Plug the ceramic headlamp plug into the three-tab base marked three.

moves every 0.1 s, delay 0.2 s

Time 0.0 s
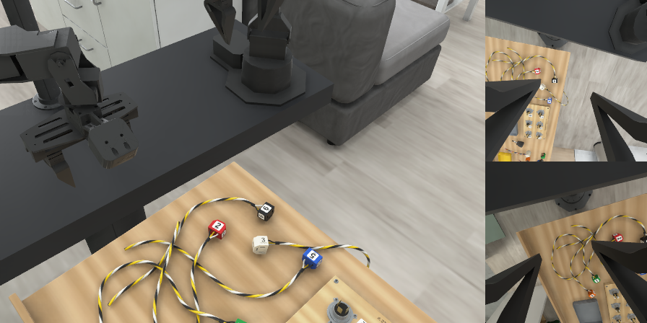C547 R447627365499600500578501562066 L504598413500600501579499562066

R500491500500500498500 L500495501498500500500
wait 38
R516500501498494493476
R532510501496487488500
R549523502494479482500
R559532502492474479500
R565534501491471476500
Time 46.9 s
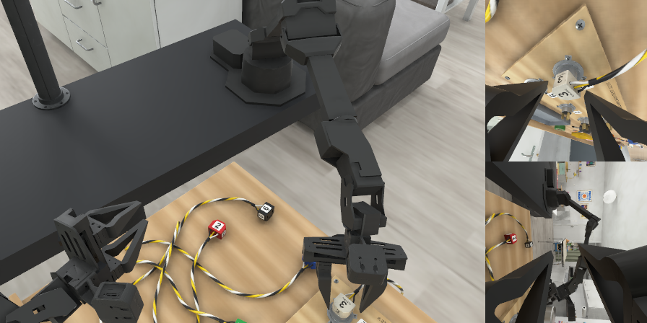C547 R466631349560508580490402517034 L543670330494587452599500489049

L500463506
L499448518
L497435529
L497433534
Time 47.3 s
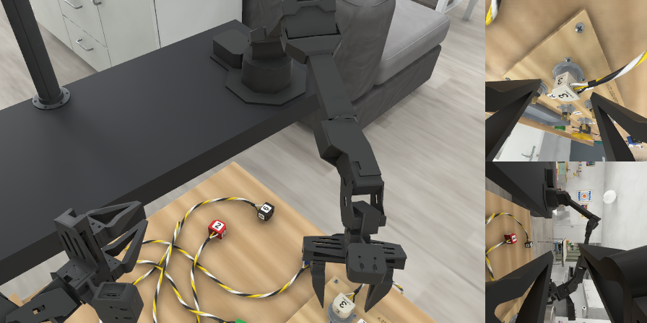C547 R466631349560508580490402517034 L543670332494588452599501489066

L497445530
L499459521
L500470510
hold
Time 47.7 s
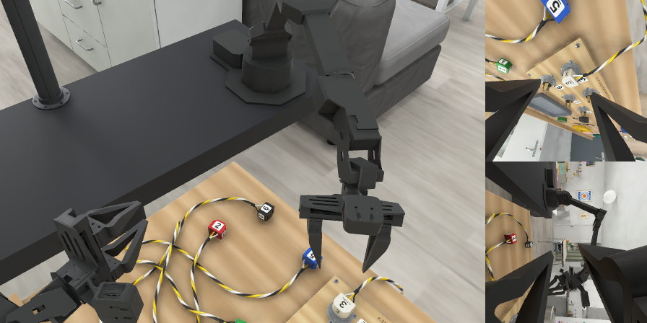C547 R466631349560508580490402517034 L541656342495587452599500489066

hold
L502477499
hold
hold
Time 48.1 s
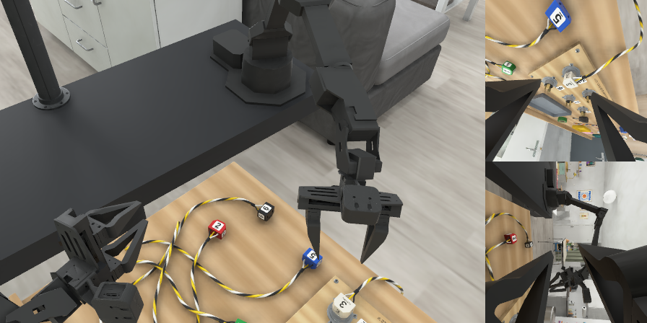C547 R466631349560508580490402517034 L541656344494588452599500489066

hold
hold
hold
hold
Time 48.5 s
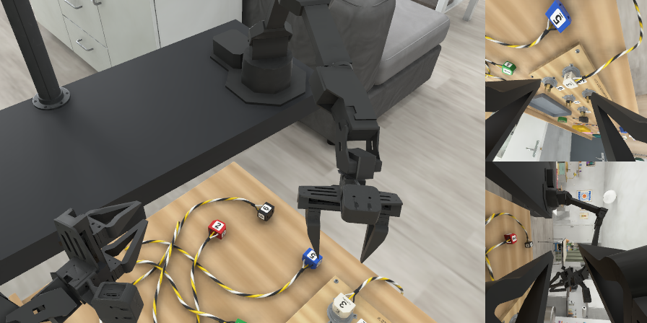C547 R466631349560508580490402517034 L541656344494588452599500489066

hold
hold
hold
hold
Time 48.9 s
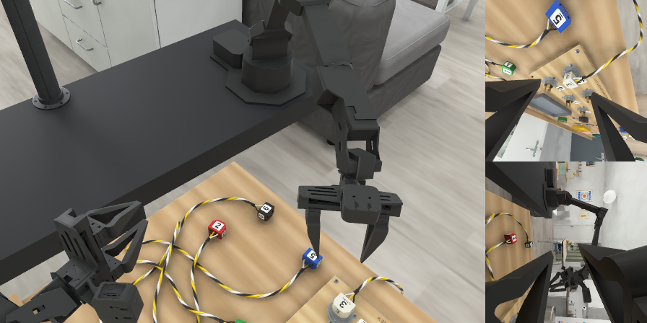C547 R466631349560508580490402517034 L541656344494588452599500489066

done
